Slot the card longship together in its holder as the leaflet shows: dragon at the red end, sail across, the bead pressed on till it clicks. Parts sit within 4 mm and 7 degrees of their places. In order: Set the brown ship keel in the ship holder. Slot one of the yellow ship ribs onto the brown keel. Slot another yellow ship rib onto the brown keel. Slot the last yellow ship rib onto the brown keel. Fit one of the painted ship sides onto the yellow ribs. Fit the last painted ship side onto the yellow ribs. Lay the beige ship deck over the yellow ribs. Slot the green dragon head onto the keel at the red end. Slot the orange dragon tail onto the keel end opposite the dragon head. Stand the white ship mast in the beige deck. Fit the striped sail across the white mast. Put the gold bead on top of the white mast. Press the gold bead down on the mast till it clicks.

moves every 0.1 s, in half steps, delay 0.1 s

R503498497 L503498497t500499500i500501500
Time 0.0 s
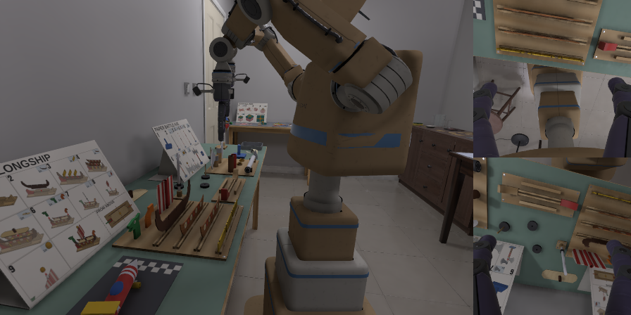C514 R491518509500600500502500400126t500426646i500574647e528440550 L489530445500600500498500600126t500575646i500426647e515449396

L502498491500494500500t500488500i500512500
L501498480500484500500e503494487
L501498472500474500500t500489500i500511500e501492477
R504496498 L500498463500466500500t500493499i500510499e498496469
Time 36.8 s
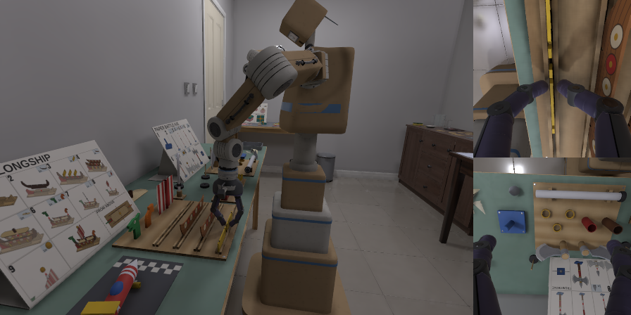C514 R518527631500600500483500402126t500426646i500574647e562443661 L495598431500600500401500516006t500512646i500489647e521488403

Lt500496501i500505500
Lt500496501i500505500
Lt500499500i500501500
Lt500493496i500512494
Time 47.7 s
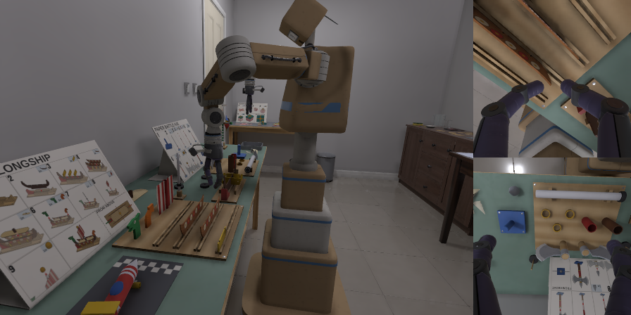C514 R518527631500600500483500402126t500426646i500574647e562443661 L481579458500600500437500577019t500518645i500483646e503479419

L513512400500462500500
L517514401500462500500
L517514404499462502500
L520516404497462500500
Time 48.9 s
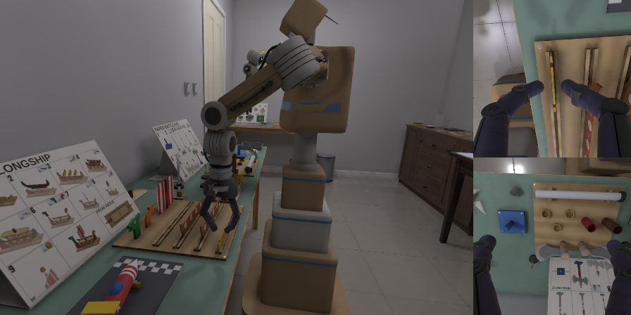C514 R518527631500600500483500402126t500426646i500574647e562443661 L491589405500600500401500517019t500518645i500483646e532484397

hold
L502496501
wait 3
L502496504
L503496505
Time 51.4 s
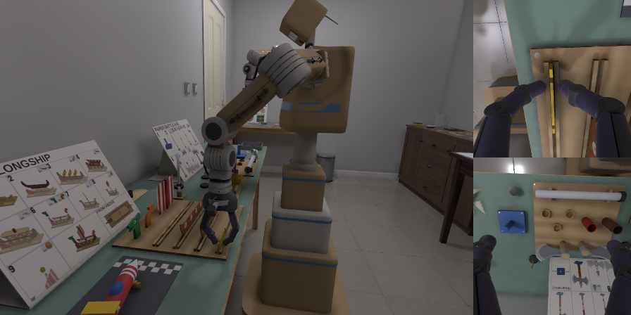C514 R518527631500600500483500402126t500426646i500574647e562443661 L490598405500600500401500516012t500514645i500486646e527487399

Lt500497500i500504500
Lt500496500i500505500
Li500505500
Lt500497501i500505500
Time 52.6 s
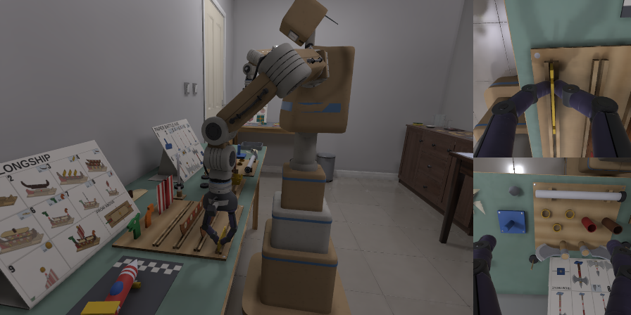C514 R518527631500600500483500402126t500426646i500574647e562443661 L490598405500600500401500516000t500507645i500494645e528487399

L501444527500512500500
L499432550500522500500
L498432570500530500500
L496440584498536499500
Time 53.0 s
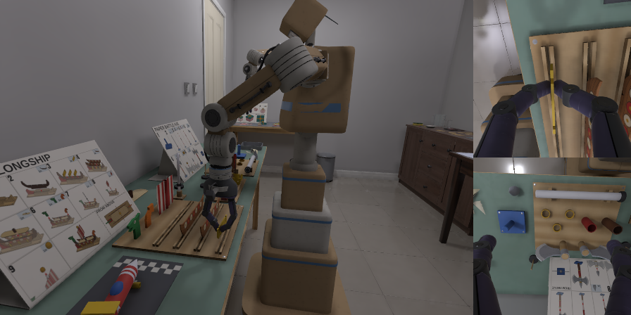C514 R518527631500600500483500402126t500426646i500574647e562443661 L490586412499600500404499527000t500507645i500494645e531483397

L496452587500538497500
L495458588500538497500
L496464587501538498500
L498468588501538498500
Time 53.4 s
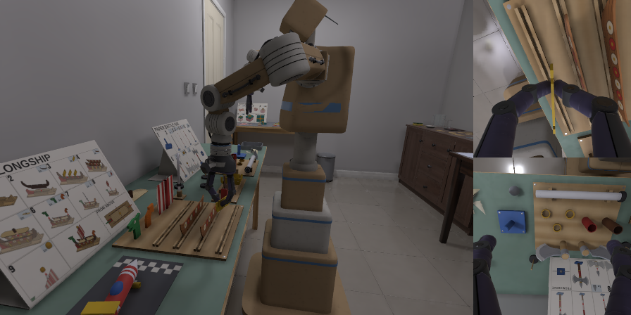C514 R518527631500600500483500402126t500426646i500574647e561443661 L489577430500600499414500552000t500507645i500494645e524481401

L498472588501538498500
L496474590500538500500
L496476590500538500500
Re500500497 L498480588501538498500e437486557
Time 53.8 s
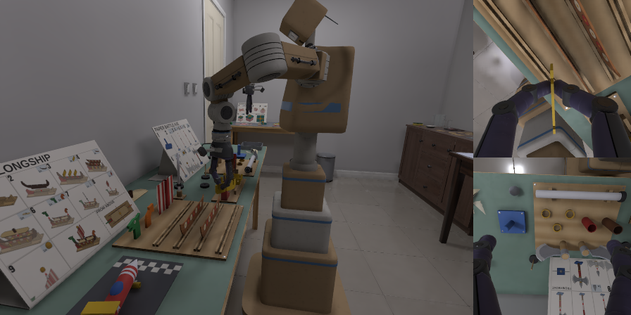C514 R518527631500600500483500402126t500426646i500574647e562443661 L489572449500600499432501573000t500507645i500494645e512480410

L496482587501538498500e438474565
L498484585500538500500e440476572
L498488585500538500500e446486572
L498492588501538498500e449490577
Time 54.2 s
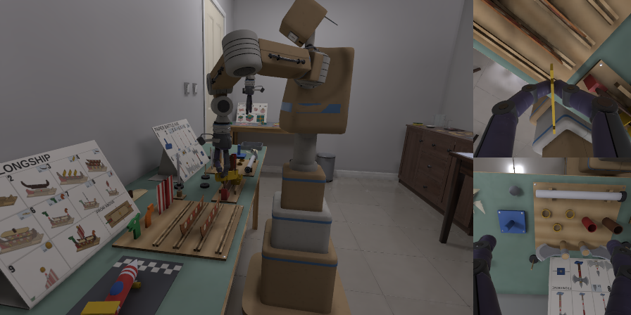C514 R518527631500600500483500401126t500426646i500574647e562443660 L488569467500600499455501589000t500507645i500494645e500475424

L496494587501538498500e456496578
L495498588501540498500e459500581
L496506587500538500500e464504585
L496508587500538500500
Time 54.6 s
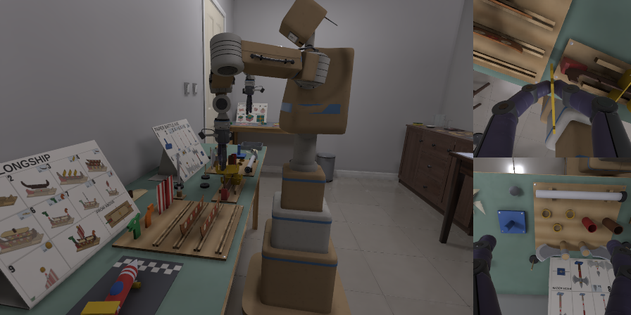C514 R518527631500600500483500402126t500426646i500574647e562443661 L487568485501600498482502598000t500507645i500494645e491475442

L498524585501538498500
L497536582503536500500
L497548564502530501500
L499554544502522501500
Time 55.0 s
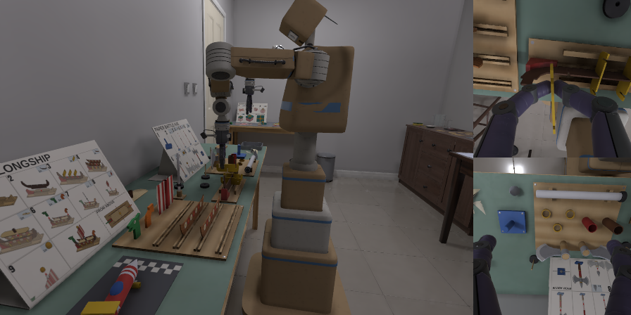C514 R518527632500600500483500402126t500426646i500574647e562443661 L487575503502600498508501600000t500507645i500494645e488480459

L500546524502512501500
L501532508
L501514498e501522498
Le501516496
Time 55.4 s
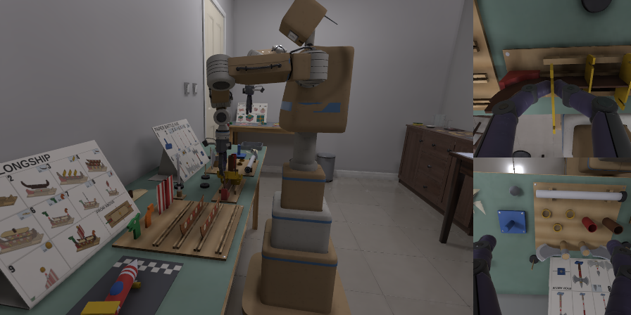C514 R518527632500600500483500401126t500426646i500574647e562443661 L486584508501600498516501599000t500507645i500494645e488486463

hold
hold
L501498498
hold
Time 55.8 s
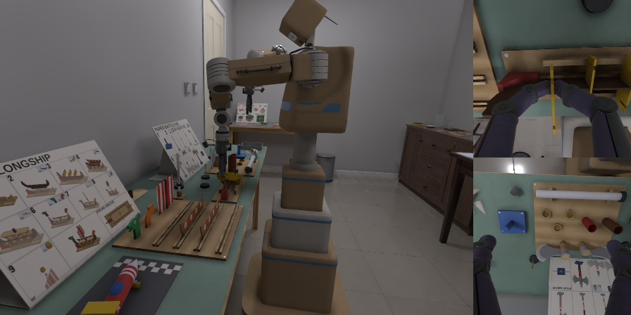C514 R518527632500600500483500402126t500426646i500574647e562443661 L486584508501600499516501599000t500507645i500494645e488487463

L501498496
hold
hold
L503498497
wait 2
L503500497
L504504495
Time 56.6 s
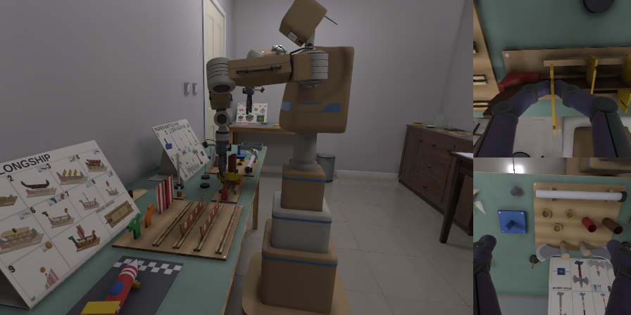C514 R518527632500600500483500402126t500426646i500574647e562443661 L486584508501600499516501599000t500507645i500494645e488487463

L505506494502500501500
L504508495
L504508498
L503508500
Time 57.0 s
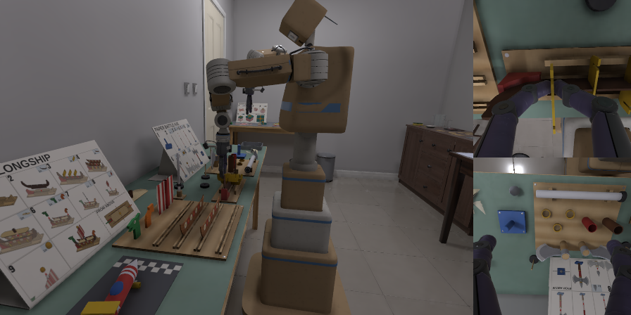C514 R518527632500600500483500402126t500426646i500574647e562443661 L487586507501600499516501599000t500507645i500494645e488488462

L501508498
L501510498
L501510498
L501508498
